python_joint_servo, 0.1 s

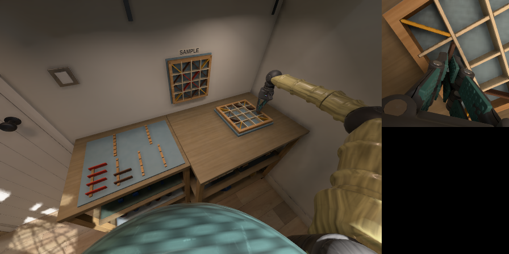R joints 93 58 80 67 96 84 -144, 855 -601 886, 0 3 -100, 47 88 2, 5. Torso joints 604. Base. Camera 133 -10 1455, 71 -8 -70, -11 -99 0
arm.servo_j([1.631, 1.009, 1.397, 1.165, 1.678, 1.470, -2.505])
arm.gripper.move(0.005)
torso.move(0.604)
base.move(0.000, 0.000, 0.000)

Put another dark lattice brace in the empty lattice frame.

arm.servo_j([1.608, 1.008, 1.416, 1.161, 1.658, 1.460, -2.506])
arm.gripper.move(0.000)
